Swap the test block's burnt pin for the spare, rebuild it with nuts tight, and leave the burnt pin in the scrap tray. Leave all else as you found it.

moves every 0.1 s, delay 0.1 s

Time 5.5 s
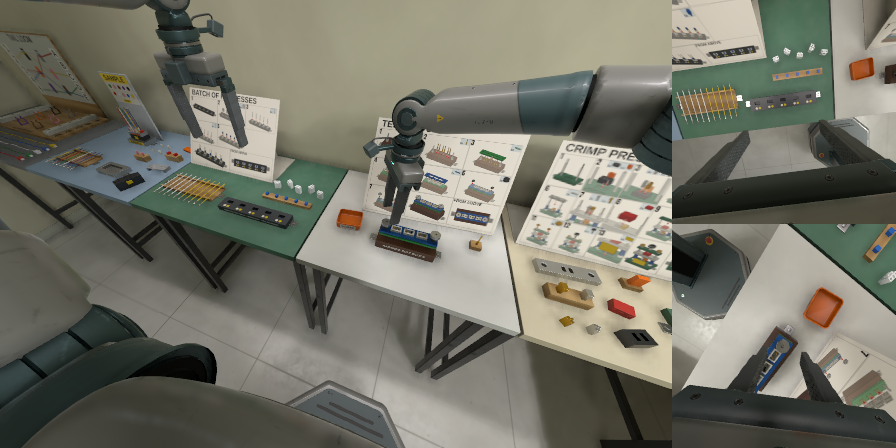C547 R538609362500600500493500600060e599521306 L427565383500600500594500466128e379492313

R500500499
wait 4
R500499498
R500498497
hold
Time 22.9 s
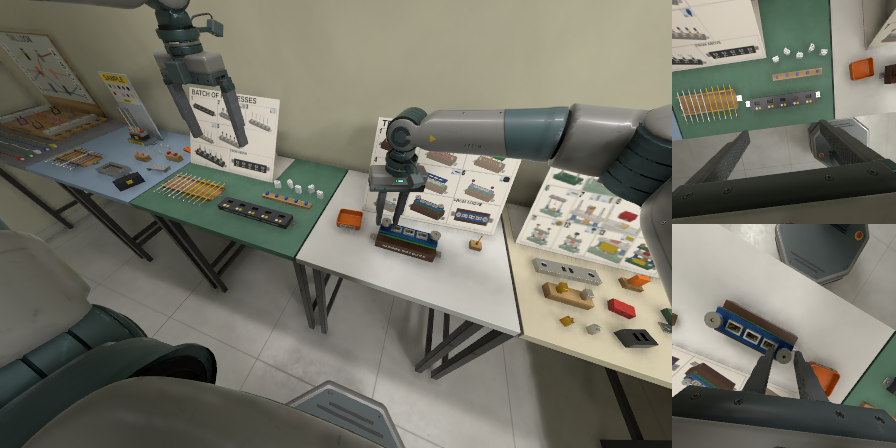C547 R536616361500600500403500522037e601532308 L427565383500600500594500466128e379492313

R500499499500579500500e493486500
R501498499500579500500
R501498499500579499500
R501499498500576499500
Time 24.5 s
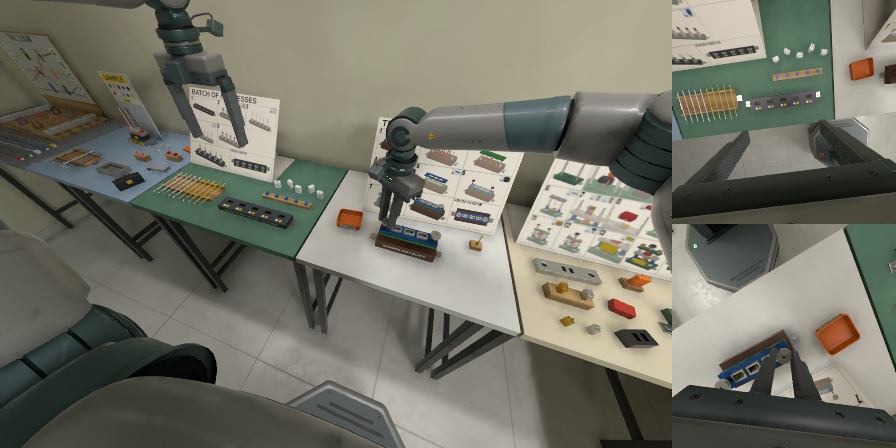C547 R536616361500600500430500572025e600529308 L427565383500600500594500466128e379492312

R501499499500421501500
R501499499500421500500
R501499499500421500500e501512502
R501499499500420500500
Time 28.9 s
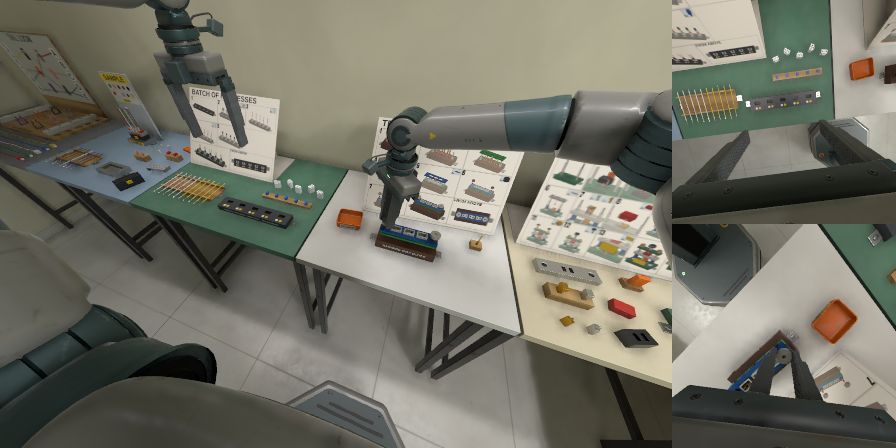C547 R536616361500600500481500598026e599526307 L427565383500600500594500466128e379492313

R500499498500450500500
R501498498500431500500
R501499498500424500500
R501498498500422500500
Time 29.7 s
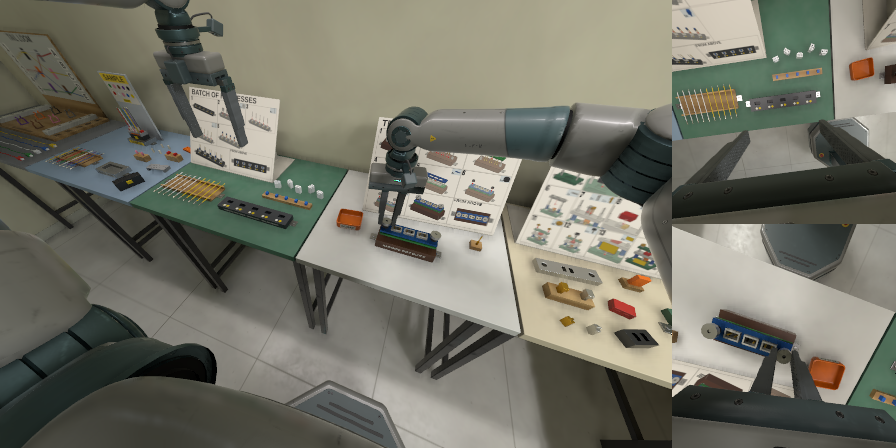C547 R536616361500600500400500497025e601533308 L427565383500600500594500466128e379492312

R500499499500420500500
R500499499500420500500
R500499499500420500500
R500499498500421500500e499508502
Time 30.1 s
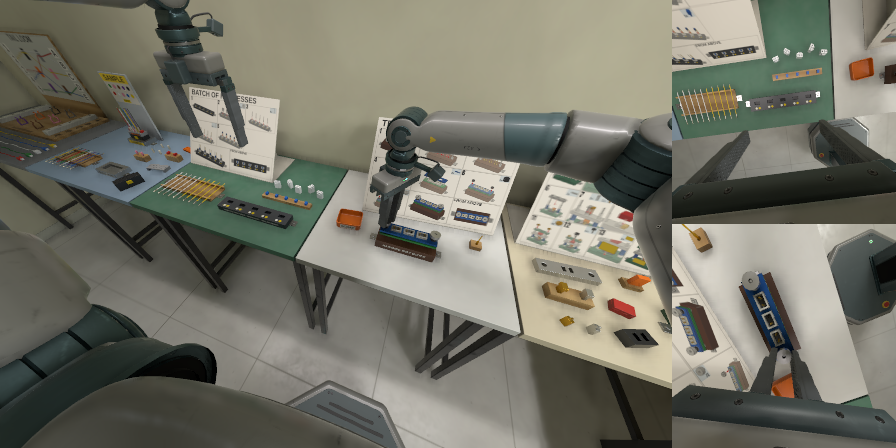C547 R536616361500600500436500423025e602537308 L427565383500600500594500466128e379492312

R500499498500421500500
R500499498500421500500
R500499498500420500500
R500499498500420500500
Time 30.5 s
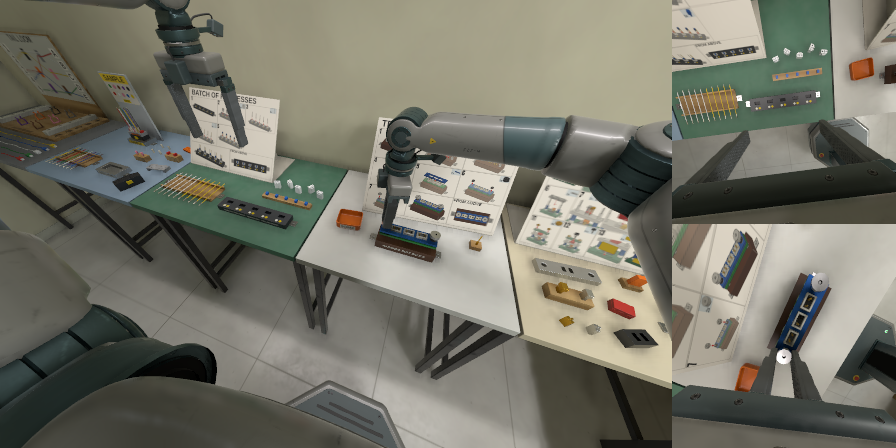C547 R536616361500600500513500401025e603539308 L427565383500600500594500466128e379492312

R500499498500420500500
R500499498500420500500
R500499498500421500500
R500499498500421500500e499506501
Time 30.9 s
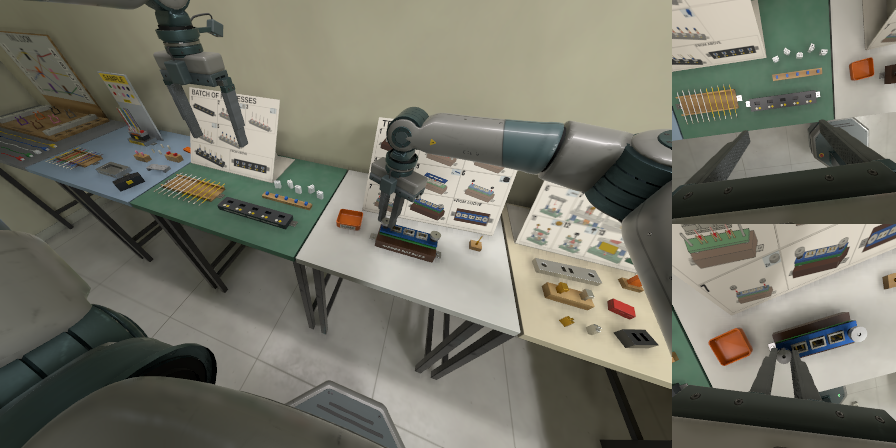C547 R536616361500600501583500444025e603542308 L427565383500600500594500466128e379492312

R500499498500421500500
R500499498500424500500
R500499498500443500500
hold
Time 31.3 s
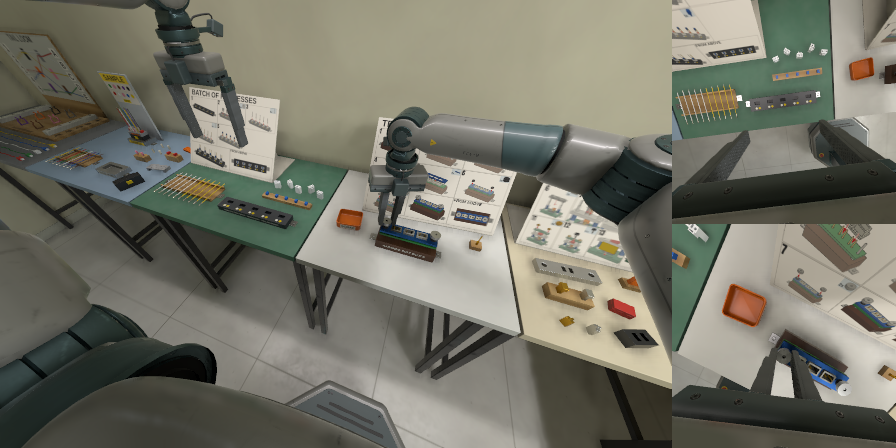C547 R536616361500600501598500519025e603543308 L427565383500600500594500466128e379492312

hold
hold
hold
hold
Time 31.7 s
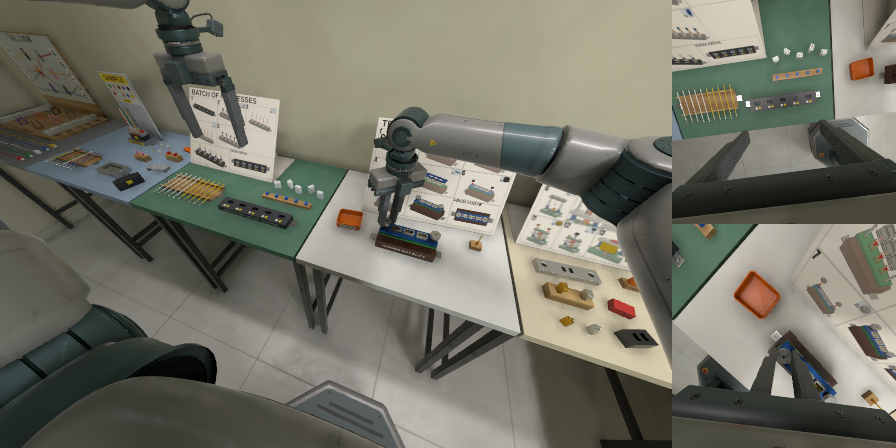C547 R536616361500600501595500531025e603543308 L427565383500600500594500466128e379492312

R500499498499523500512
R500499498500546500500
R501499499500567500500
R501498499500575500500e498493500
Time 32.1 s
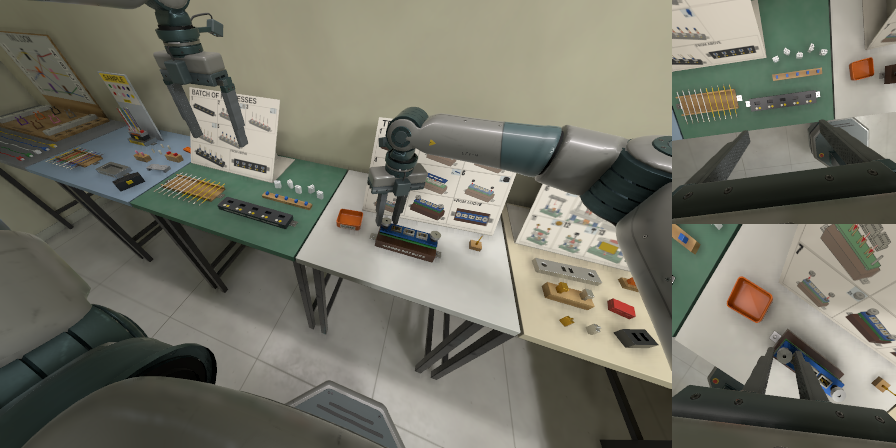C547 R536616361500600500600500497037e603543309 L427565383500600500594500466128e379492313

R501499499500578500500
R501499499500579500500
R500499499500579500500
R500498499500579500500
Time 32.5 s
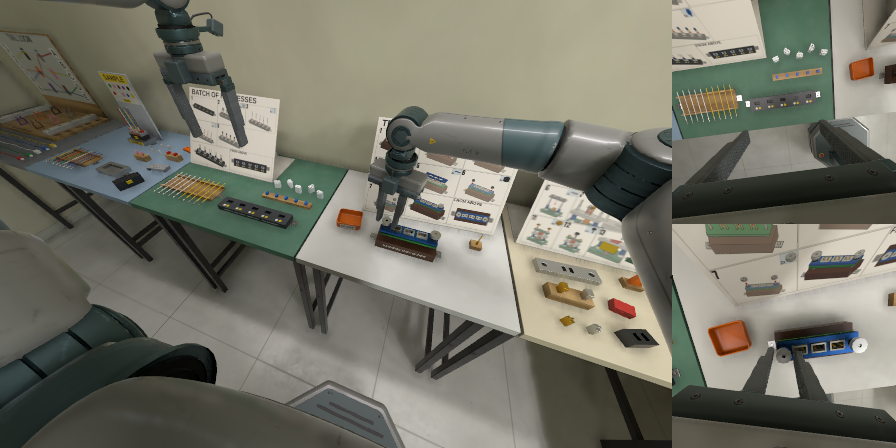C547 R536615361500600500566500425037e603540309 L427565383500600500594500466128e379492313

R501499499500579500500
R501499498500580500500
R501499498501580500500e498492500
R500499499501580500500
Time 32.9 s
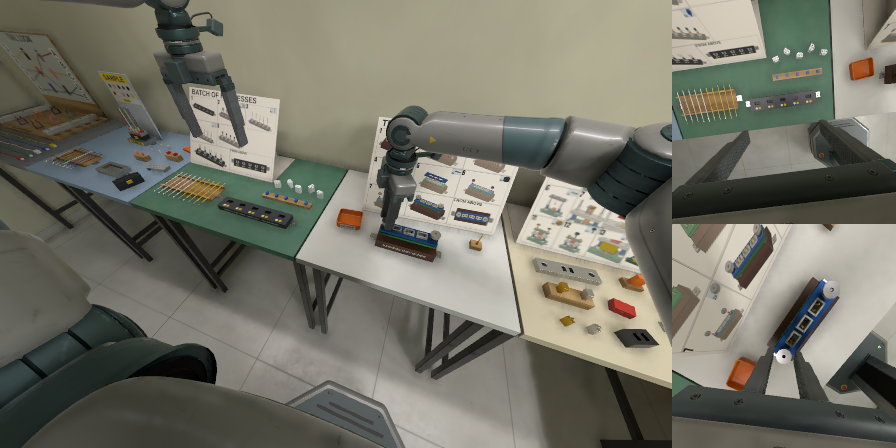C547 R536615361500600500488500401037e602538309 L427565383500600500594500466128e379492313

R500499499501579500500
R500499499500571500476
R501499499500533500500
R500499498500488500500
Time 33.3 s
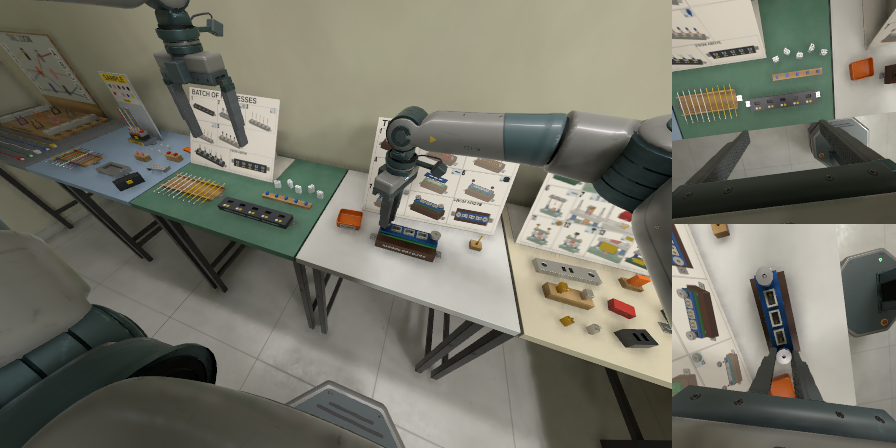C547 R536616361500600500424500434027e602536308 L427565383500600500594500466128e379492313

R500499498500450500500
R500499498500431500500e500507501
R500499498500424500500
R500499498500422500500
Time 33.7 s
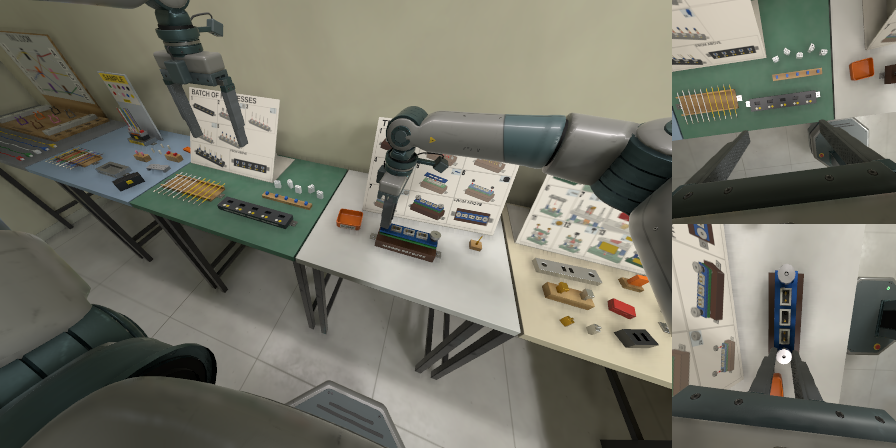C547 R536616361500600500472500404026e602538308 L427565383500600500594500466128e379492312

R500499498500421500500
R500499498500420500500
R500498498499420501500
R500497498499420501500
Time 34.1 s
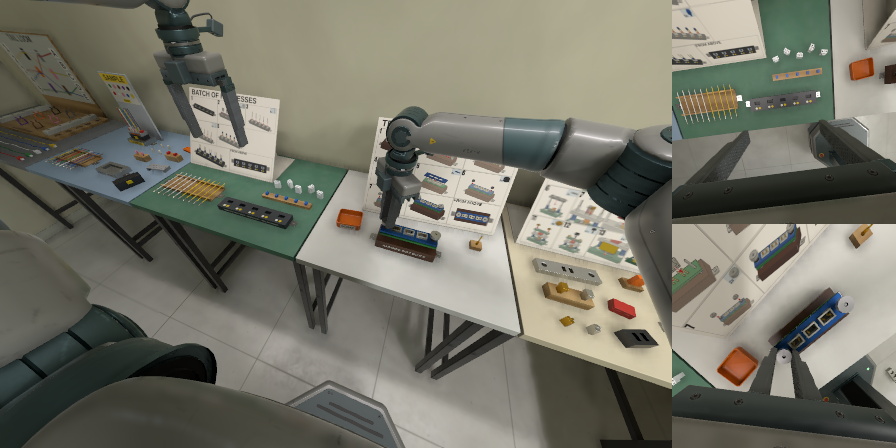C547 R536616361500600501543500410026e603539308 L427565383500600500594500466128e379492312

R500497498499420500500e500505500
R500497498500420500500
R500497498500421500500
R500497498500424500500
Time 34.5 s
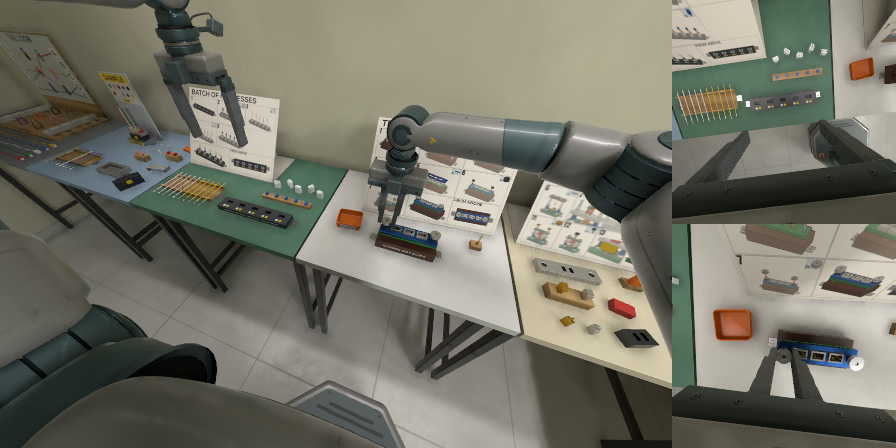C547 R536615361500600500598500482026e603541308 L427565383500600500594500466128e379492312

R501497499500444500500
R500498499500466500500
hold
hold
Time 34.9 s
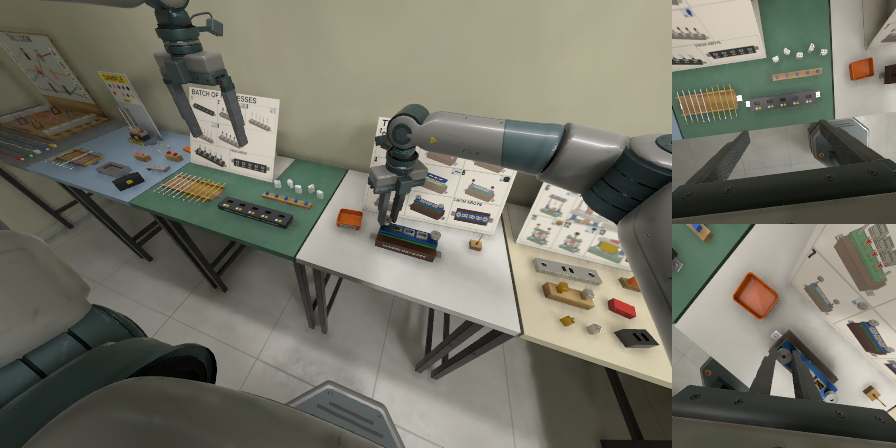C547 R536614361500600500595500530026e603542309 L427565383500600500594500466128e379492312

hold
hold
R501496498
R501492498
R501487496500502500500
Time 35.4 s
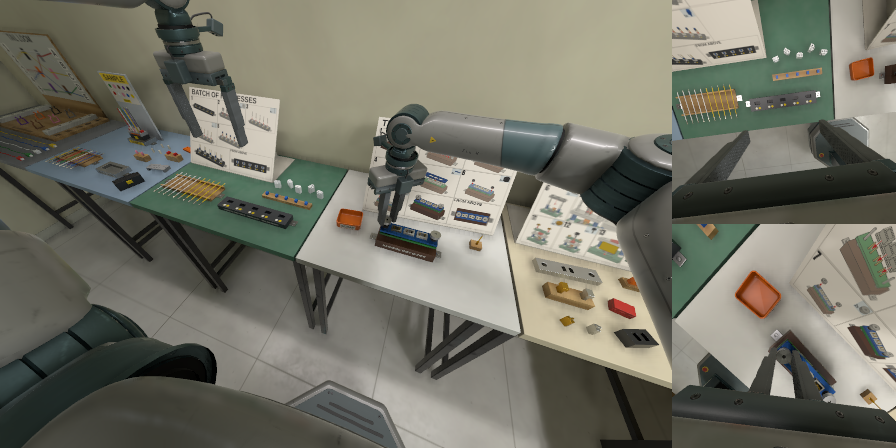C547 R536614361500600500595500532026e603542309 L427565383500600500594500466128e379492312

R501484491500505500500
R503489478500515500500
R504498463500526500500
R506510449500538500500
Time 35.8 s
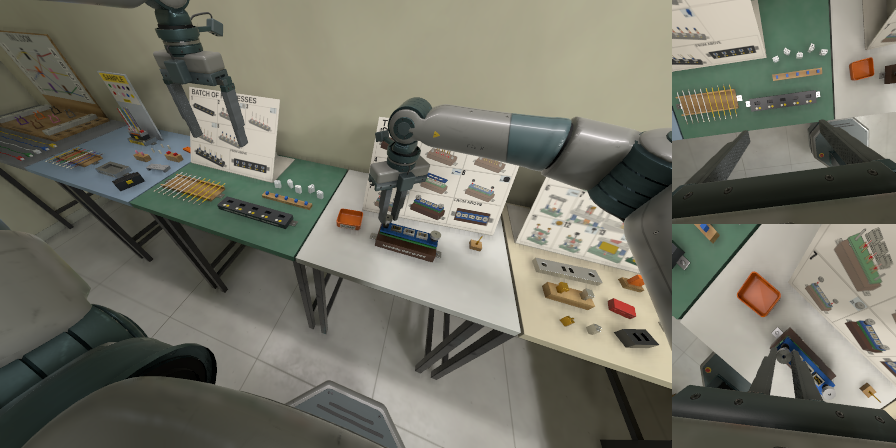C547 R536611358500600500597500524026e606540307 L427565383500600500594500466128e379492312

R506520441499545500500e528503485
R506528444499550501500
R505533452499552501500
R503537466499553501500
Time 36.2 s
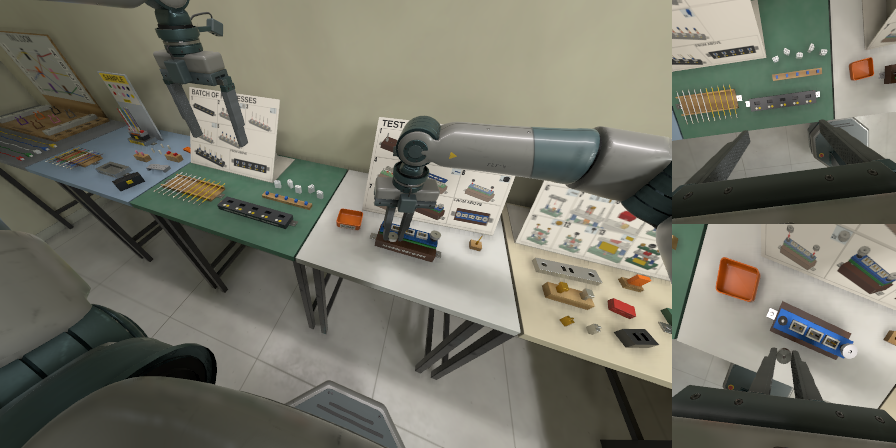C547 R538617342500600501598500478026e614541303 L427565383500600500594500466128e379492313

R502538479499551500500
R501535488499543500500
R501529494500532500500
R500521497500520500500
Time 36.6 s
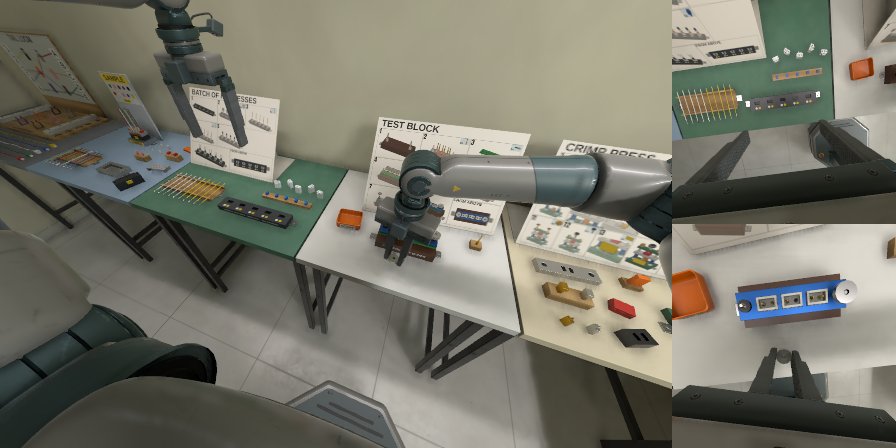C547 R538628336500600499574500433026e615548302 L427565383500600500594500466128e379492313

R501514498501510500519
hold
hold
hold
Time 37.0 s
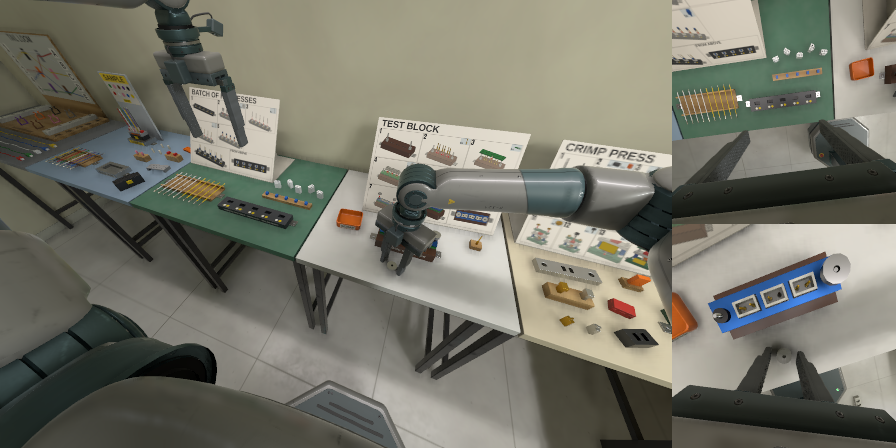C547 R538633335500600500565500424045e615550302 L427565383500600500594500466128e379492313

hold
hold
R500494499500505500500
R500488499500512500500
R500475499500526500500
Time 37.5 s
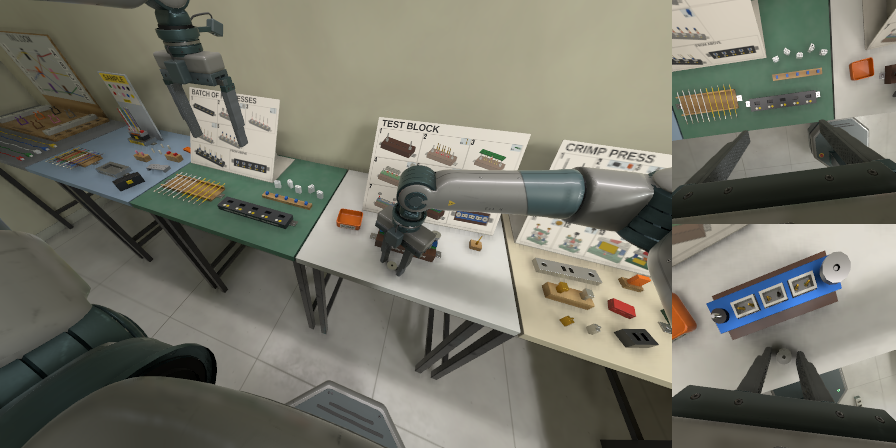C547 R538632335500600500564500423045e615550302 L427565383500600500594500466128e379492313

R501464499500539500500e501476498
R506455501500552500500
R512452504500561500507
R523456510500566500500
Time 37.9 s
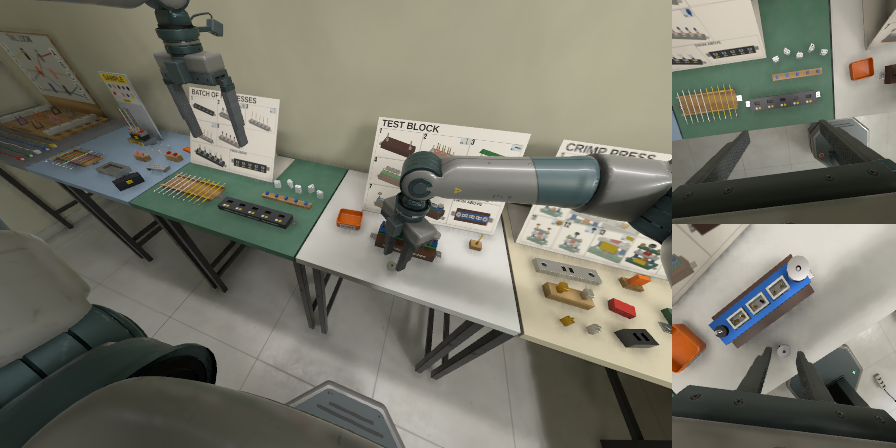C547 R539622335500600500528500404048e617541301 L427565383500600500594500466128e379492313

R535463516500568500500
R549472522500568500500e523481480
R558480526500567500500e525484478
R558486526500561500500e523490480
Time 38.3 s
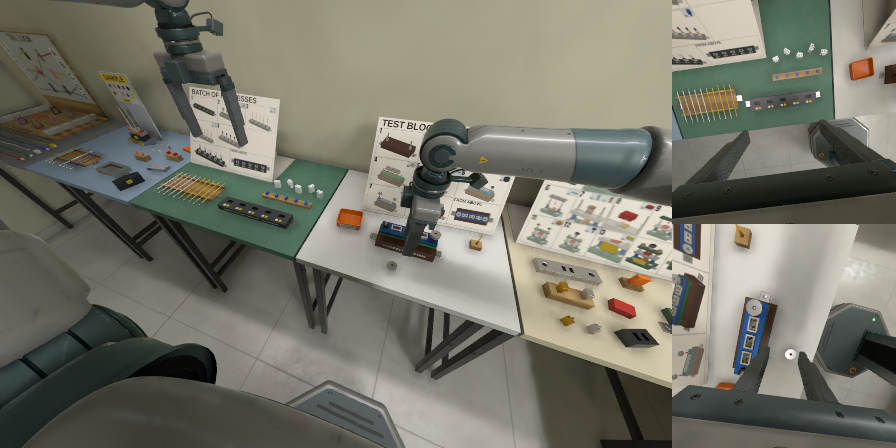C547 R550611341500600500459500409052e623535295 L427565383500600500594500466128e379492313

R553490523500552500500
R540493517500539499500
R529496512500527499500
hold
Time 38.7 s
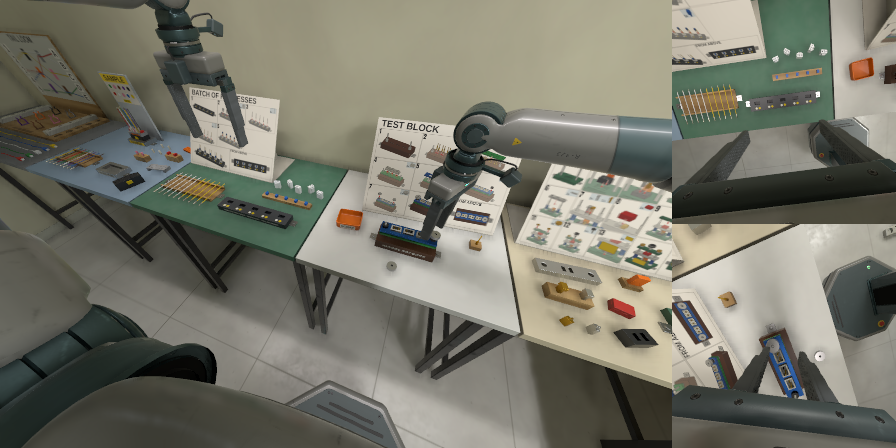C547 R565608348499600499417499444052e628534291 L427565383500600500594500466128e379492313

R509498503
R504499500501503500500
hold
hold
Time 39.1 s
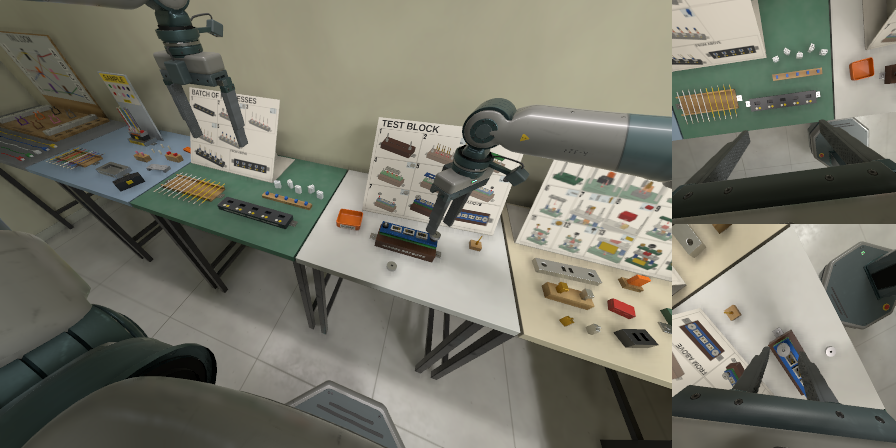C547 R568608349500600500413500452052e629533290 L427565383500600500594500466128e379492313

hold
R500502499500500500491
R500505499
R500511499500501500500
